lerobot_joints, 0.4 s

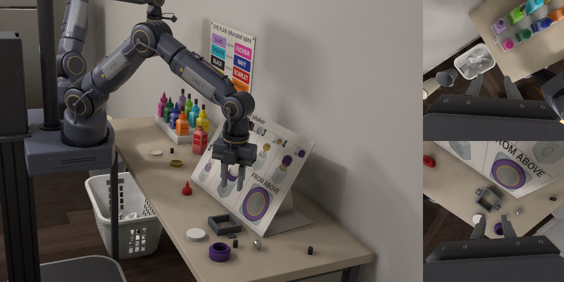R joints 43 35 -18 64 0 66 -101, 368 -649 993, 1 2 -100, 71 -71 -1, 34. L joints 22 18 11 77 -23 82 -44, 464 397 1152, 0 0 -100, -58 -82 0, 49. Torso joints 582. Base. Camera -195 -1739 1582, 39 85 -36, 92 -39 6
{"right_j1.pos": 42.5, "right_j2.pos": 35.1, "right_j3.pos": -17.9, "right_j4.pos": 64.3, "right_j5.pos": 0.2, "right_j6.pos": 65.7, "right_j7.pos": -101.0, "right_grip.pos": 31, "left_j1.pos": 22.4, "left_j2.pos": 18.3, "left_j3.pos": 11.4, "left_j4.pos": 76.9, "left_j5.pos": -23.4, "left_j6.pos": 81.8, "left_j7.pos": -44.3, "left_grip.pos": 44, "t1.pos": 582.5, "forward.pos": 0.0, "left.pos": 0.0, "turn_left.pos": 0.0}

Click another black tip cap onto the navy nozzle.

{"right_j1.pos": 52.1, "right_j2.pos": 49.1, "right_j3.pos": -16.2, "right_j4.pos": 47.3, "right_j5.pos": 2.9, "right_j6.pos": 66.8, "right_j7.pos": -106.6, "right_grip.pos": 31, "left_j1.pos": 22.4, "left_j2.pos": 18.3, "left_j3.pos": 11.4, "left_j4.pos": 76.8, "left_j5.pos": -23.4, "left_j6.pos": 81.9, "left_j7.pos": -44.3, "left_grip.pos": 44, "t1.pos": 582.5, "forward.pos": 0.0, "left.pos": 0.0, "turn_left.pos": 0.0}
